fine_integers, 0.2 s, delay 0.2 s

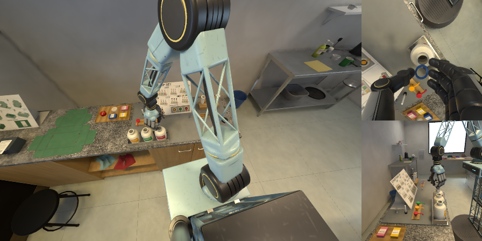R 539 230 207, 0 0 -100, -67 74 0, 32, tips 0 -29 176, 30 25 178, 0 26 178, -30 26 178. Base. Camera 10 185 940, 56 -15 -81, -26 -97 0
53901,22992,20694,11355,-29283,14,3187,0,-2875,17563,3034,2505,17796,0,2642,17807,-3034,2623,17785,0,0,0

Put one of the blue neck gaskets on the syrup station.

52675,21950,19471,11355,-29279,16,2973,0,-2736,17498,3034,2579,17807,0,2574,17747,-3034,2696,17797,21,0,-5
